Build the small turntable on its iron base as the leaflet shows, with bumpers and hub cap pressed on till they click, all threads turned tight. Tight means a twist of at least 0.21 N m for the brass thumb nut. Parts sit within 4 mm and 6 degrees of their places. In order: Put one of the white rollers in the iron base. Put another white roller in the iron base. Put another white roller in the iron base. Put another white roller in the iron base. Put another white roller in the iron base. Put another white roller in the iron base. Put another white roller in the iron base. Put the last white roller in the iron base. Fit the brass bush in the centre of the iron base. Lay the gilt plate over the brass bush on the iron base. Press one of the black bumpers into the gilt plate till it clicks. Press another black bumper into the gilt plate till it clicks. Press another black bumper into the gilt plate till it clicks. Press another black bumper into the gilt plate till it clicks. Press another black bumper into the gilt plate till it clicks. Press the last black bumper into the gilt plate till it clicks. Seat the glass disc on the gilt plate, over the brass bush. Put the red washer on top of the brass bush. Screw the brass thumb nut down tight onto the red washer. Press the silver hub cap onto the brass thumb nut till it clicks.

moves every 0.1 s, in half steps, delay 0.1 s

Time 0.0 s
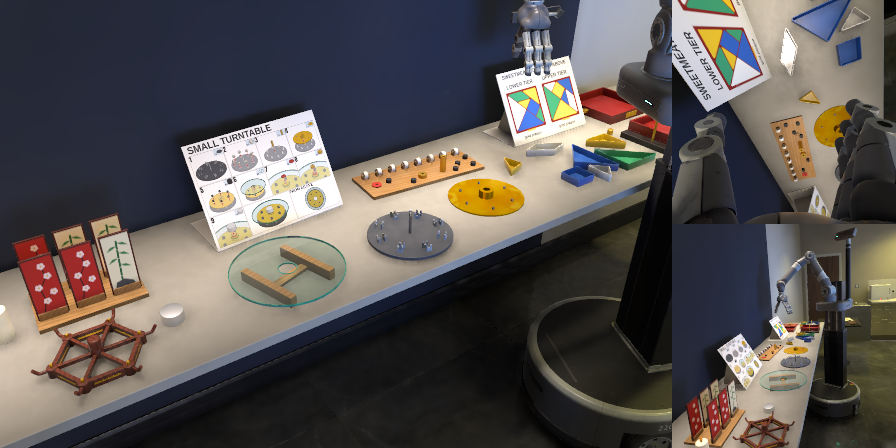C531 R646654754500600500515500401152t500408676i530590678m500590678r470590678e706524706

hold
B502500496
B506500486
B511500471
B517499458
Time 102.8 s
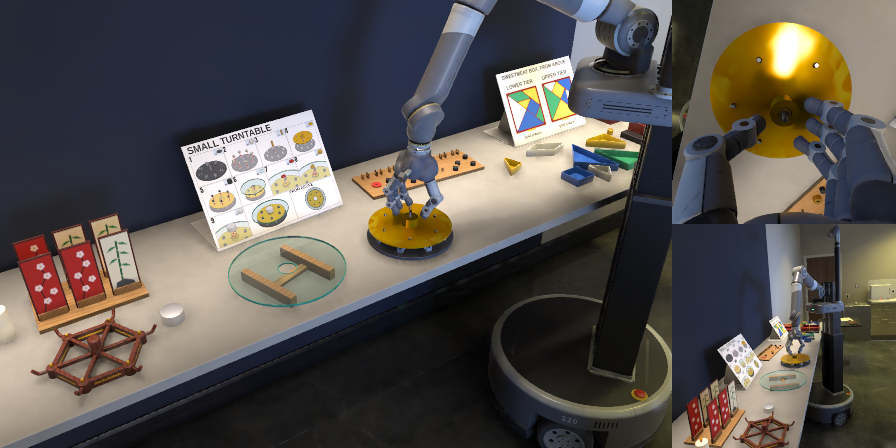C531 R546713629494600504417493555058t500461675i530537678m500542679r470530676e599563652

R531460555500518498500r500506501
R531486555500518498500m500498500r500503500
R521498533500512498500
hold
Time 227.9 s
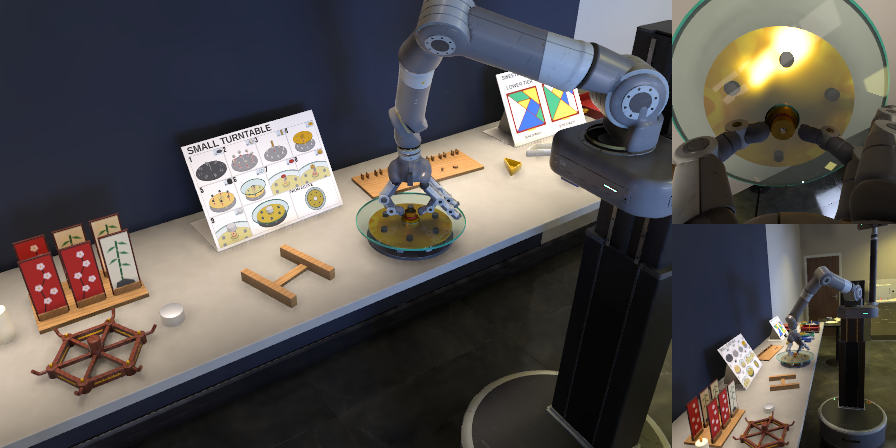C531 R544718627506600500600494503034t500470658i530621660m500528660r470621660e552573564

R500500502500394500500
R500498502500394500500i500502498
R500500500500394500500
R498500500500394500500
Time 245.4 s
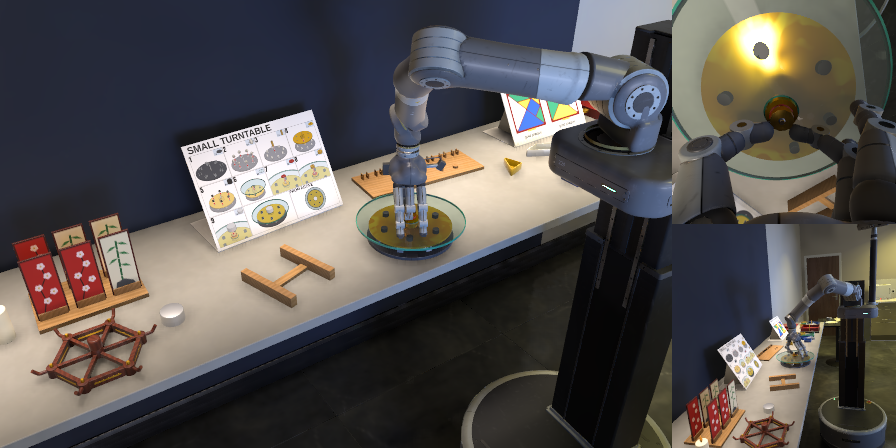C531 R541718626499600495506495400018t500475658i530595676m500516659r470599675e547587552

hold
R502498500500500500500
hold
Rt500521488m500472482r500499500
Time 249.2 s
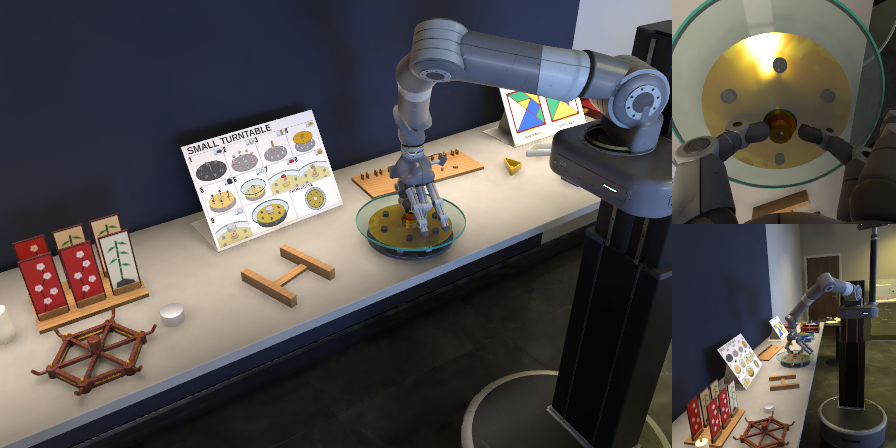C531 R545718626502600494538494408034t500470658i530625657m500528660r470625657e548585555

R498500498500462500500
R500500502500438500500t500499500
R503500504500418500500
R502500502500406500500
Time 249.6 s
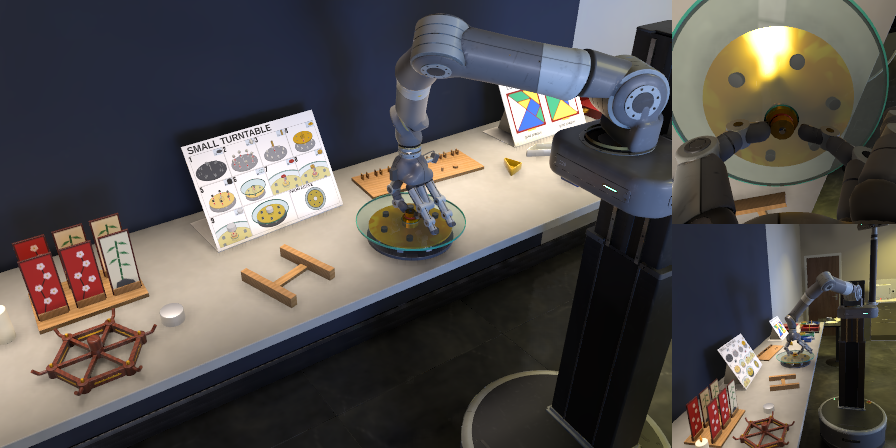C531 R544718627504600496565494424033t500471658i530625657m500528660r470625657e548583556

R502500502500400500500
R500500500500402500500
R500498502500410500500
R500498500500426500500
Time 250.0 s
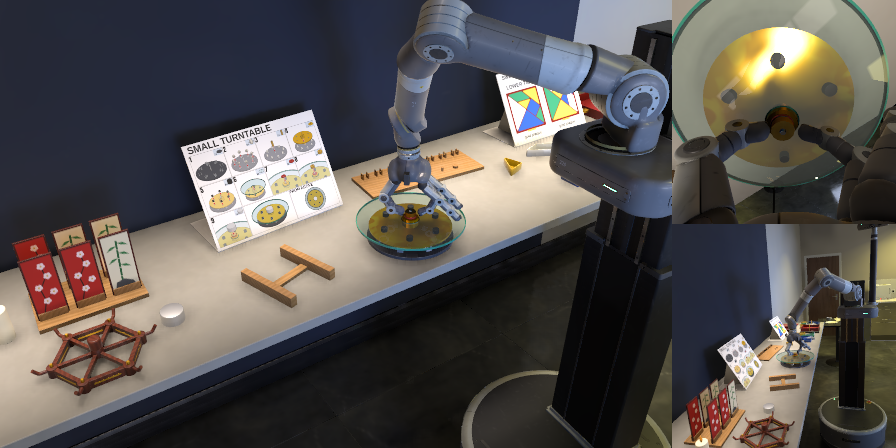C531 R544718627506600499599494488034t500470658i530625657m500528660r470625657e550576561

R500500500500446500500
R500500500500466500500
R500500502500482500500
R500500500500492500500
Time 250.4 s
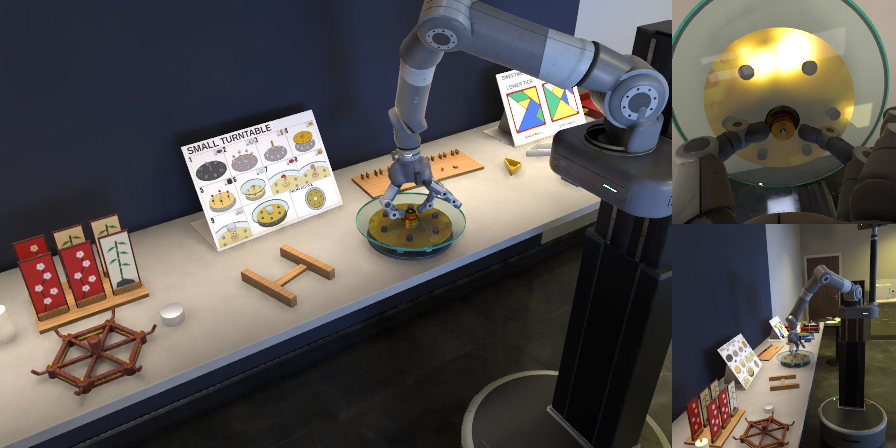C531 R544718627506600502594494532034t500470658i530625657m500528660r470625657e552572565

hold
hold
hold
Rt500504500m500496500
Rt500505500m500495500
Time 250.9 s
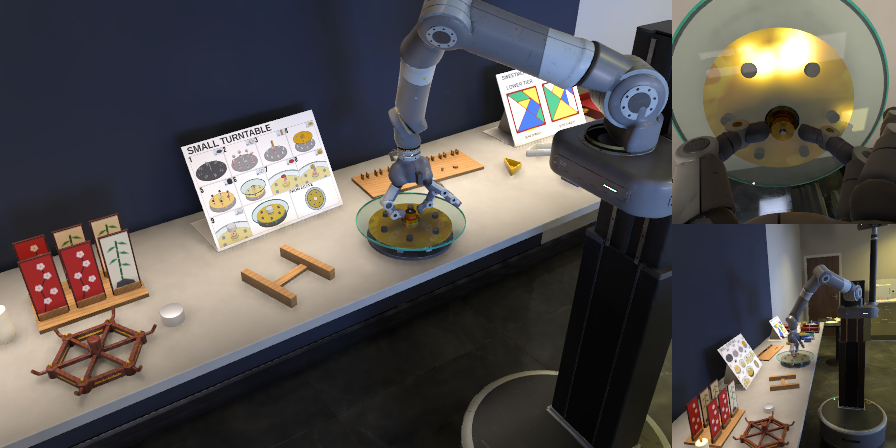C531 R544718627506600502593494536034t500470658i530625657m500528660r470625657e552572565

Rm500495500
Rt500499500m500495500
Rm500499500
Rt500506497i500497503m500489495r500497503
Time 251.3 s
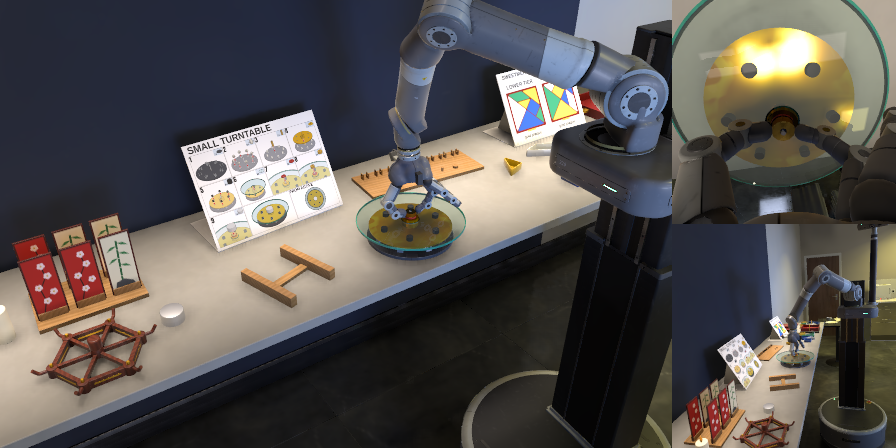C531 R544718627506600502593494536027t500473659i530625657m500523660r470625657e552572565

Rt500514493i500493506m500479488r500493506
Rt500519489i500493506m500472482r500493506
Rt500518490i500492506m500474484r500492506
Rt500519490i500492506m500472484r500492506
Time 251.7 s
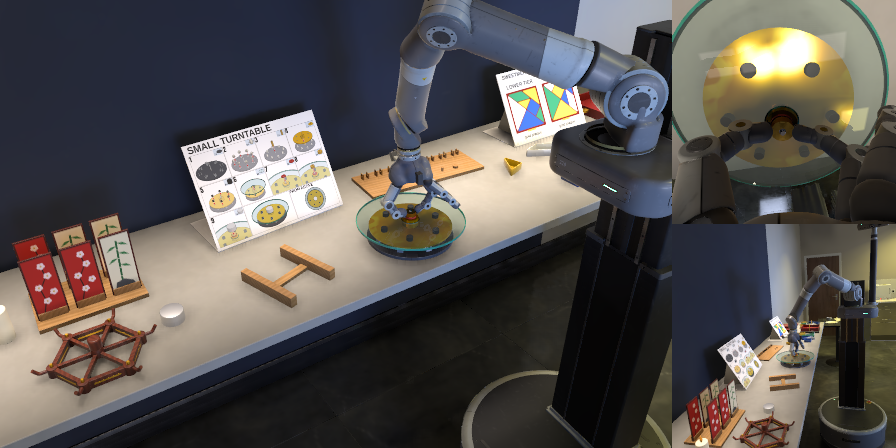C531 R544718627506600502593494535023t500474657i530619662m500520659r470619662e552572565

R500498500t500519490i500492506r500492506
Ri500492505r500492505
Ri500492505r500492505
R500500500500502500500i500492505r500492505
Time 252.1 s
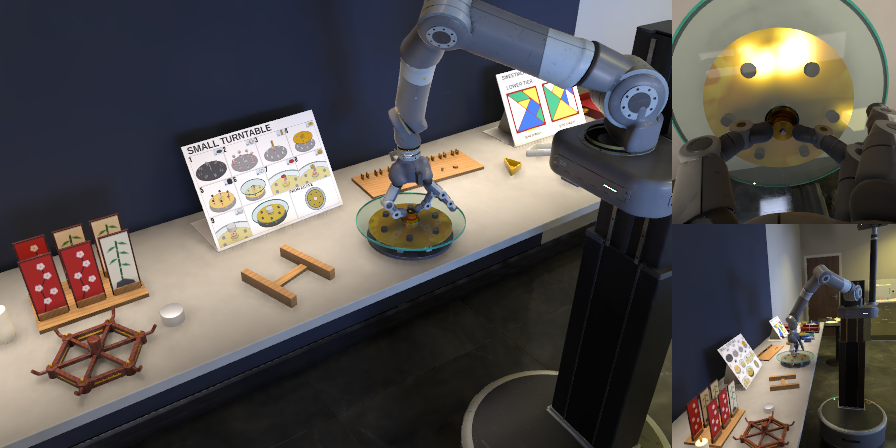C531 R544718627506600502593494535022t500475658i530610668m500520659r470610668e552572565

R500500500500516500500i500492505r500492505
R500500500500528500500
R502500500500534500500
R502500500500536500500
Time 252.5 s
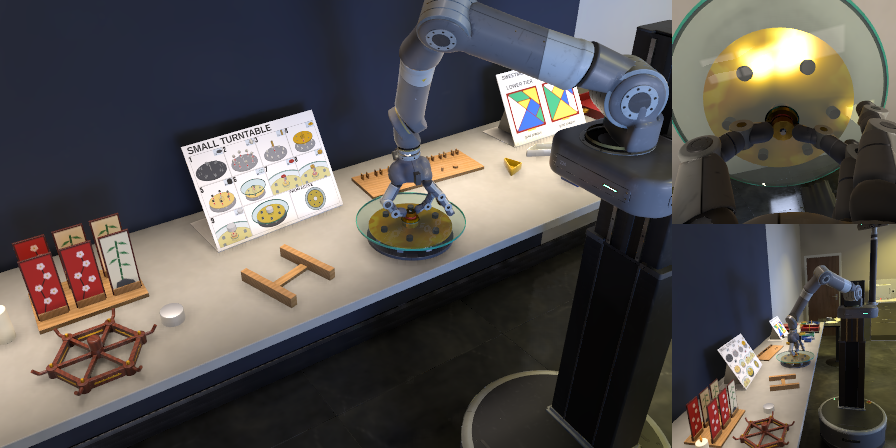C531 R544718627506600501597494525022t500475658i530601674m500520659r470601674e552573564

R502502498500536500500
R500502498500538500500
R500502500500538500500
R502504498500534500500
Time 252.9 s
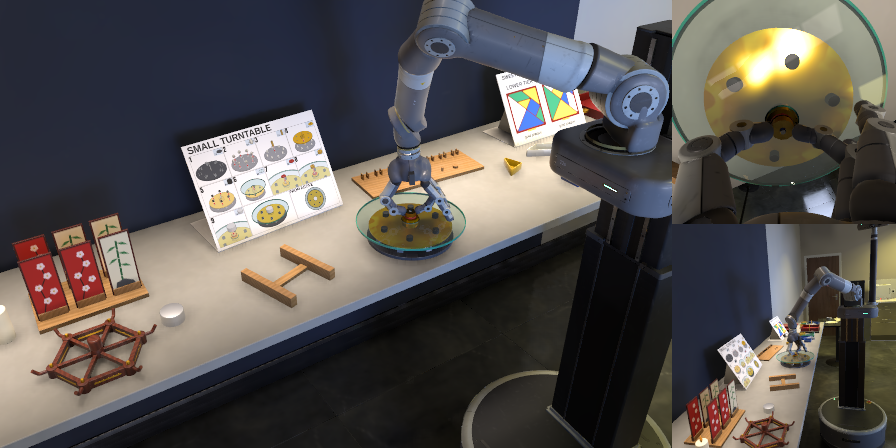C531 R544718627506600500600494498022t500475658i530600675m500520659r470600675e551575562

R502504498500528500500
R501504496500522500500
hold
R501504496500506500500
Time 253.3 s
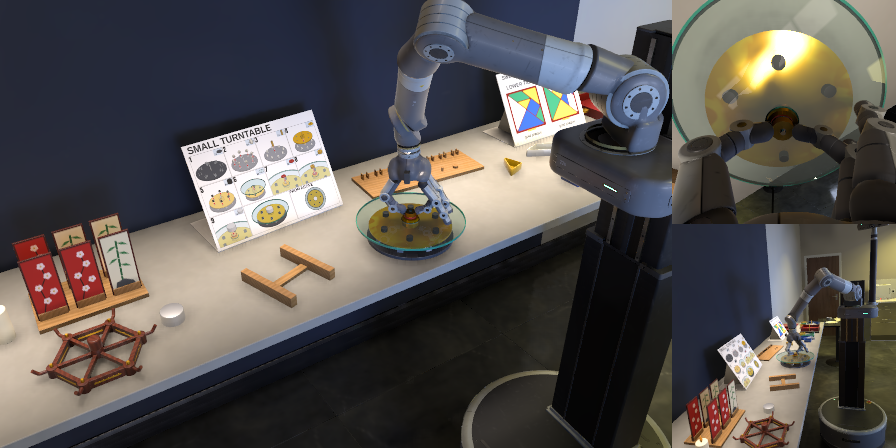C531 R544718627506600499598494479022t500475658i530600675m500520660r470600675e550577560

hold
hold
R501504496500512500500
R499504496500524500500
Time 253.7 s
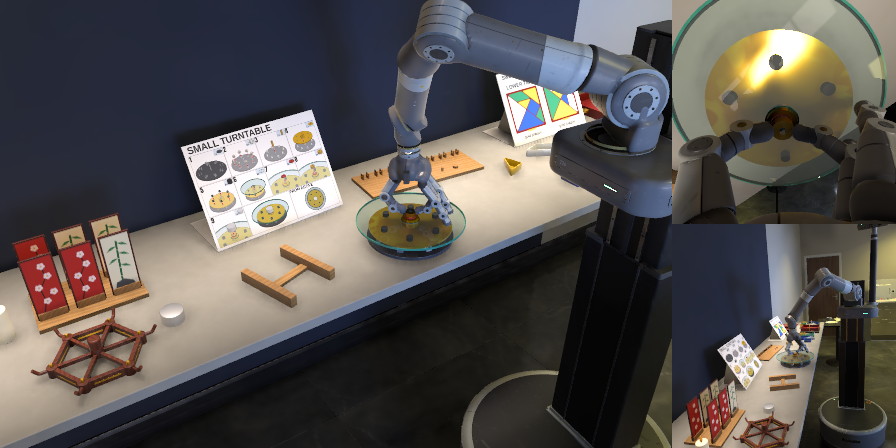C531 R544717627506600499597494477022t500475658i530600675m500520660r470600675e550577560

R500504498500528500500
R500506498500528500500
R500506498500524500500
R500506498500520500500
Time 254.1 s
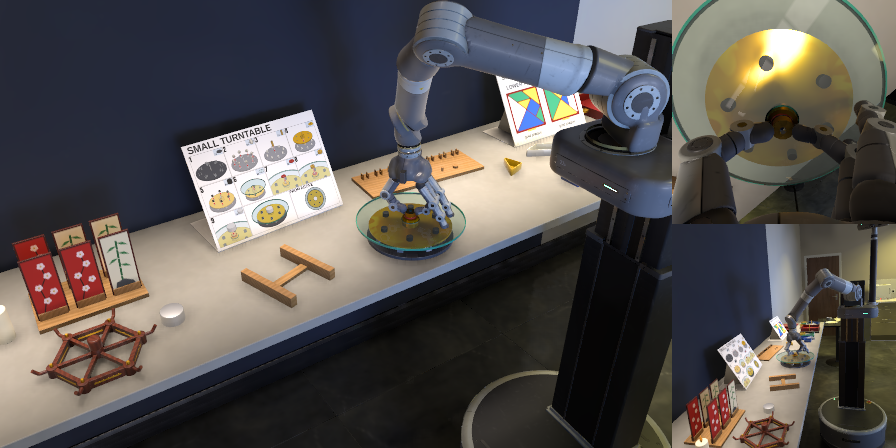C531 R544717627505600498591494460021t500475658i530600675m500520659r470600675e549579559

R500506498500514500500
R500506498500510500500
hold
hold
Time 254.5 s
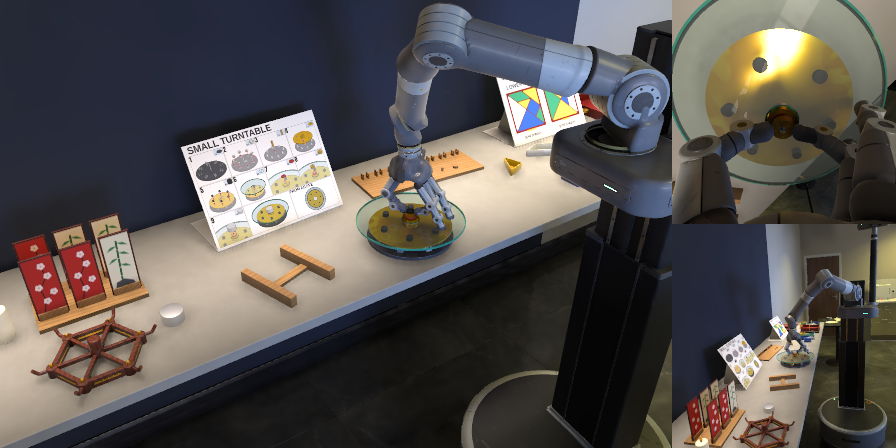C531 R544717627505600498588495452022t500475658i530600675m500520659r470600675e549579558

R500500500500500500500
hold
hold
hold
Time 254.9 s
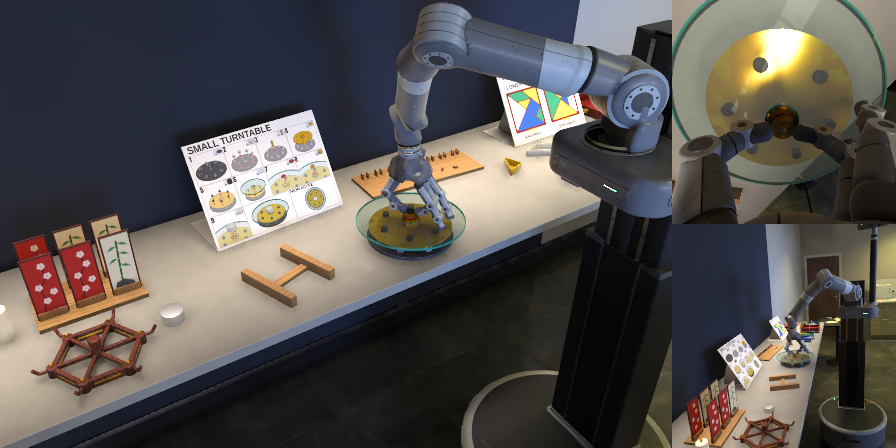C531 R544717627505600498588495453021t500475658i530600675m500520660r470600675e549579558

R500504500500504500500t500516491i500499500m500476485r500499500
R500506498t500507497m500489495
R500506498500506498500t500499500i500501500m500500501r500501500
R500502498t500498500i500501500m500502500r500501500
R502484498t500496500m500503500
R502460498t500495500m500504500
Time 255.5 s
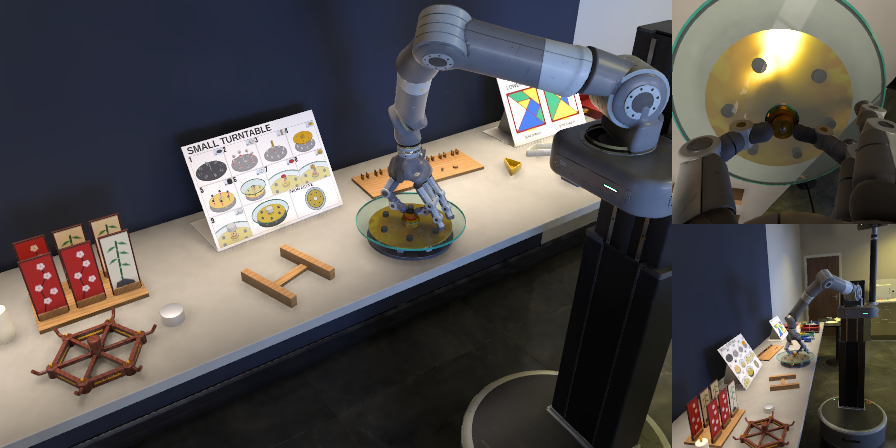C531 R544717627505600497587494451023t500474658i530600675m500521660r470600675e549580558

R502442500t500493500i500510494m500509500r500510494
R500444500t500495500i500513492r500517489
R500468500i500514491r500517488
R500490502i500512491r500514489
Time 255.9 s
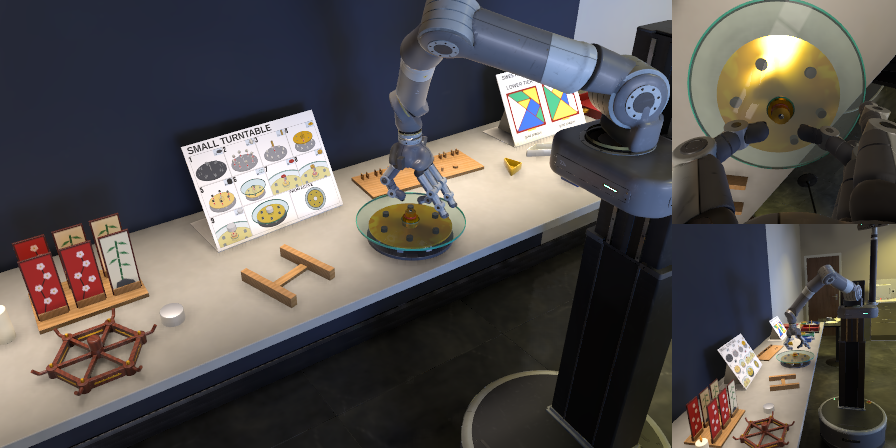C531 R544707626505600497587494450037t500468658i530607670m500529660r470608670e552572555

Ri500510492r500510492
R500500500i500509492
Ri500507494r500503497
Rr500501499 B506500501
